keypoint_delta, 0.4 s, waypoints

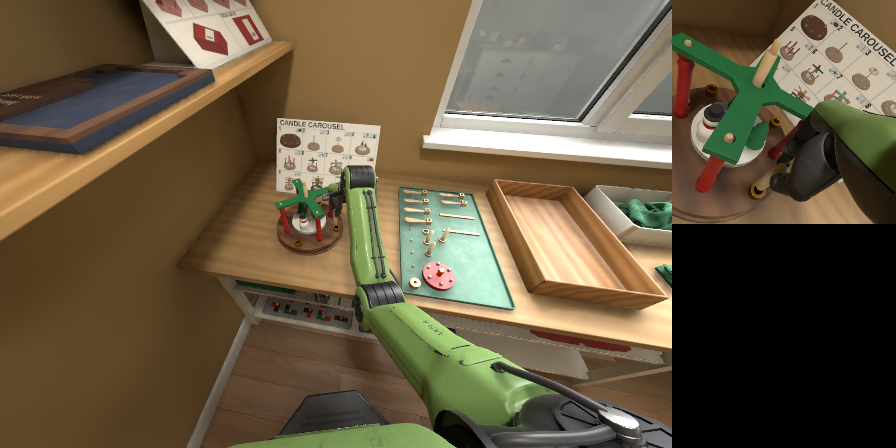R -1 514 534, -3 100 0, -32 -1 95, 2, tips 16 34 124, 16 59 126, 7 44 67, -10 41 60. Base. Camera 642, 0 73 68, 100 0 0

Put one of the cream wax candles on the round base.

R501515499502501515504500506t500506498i501495498m500500500r500500500 B500500500
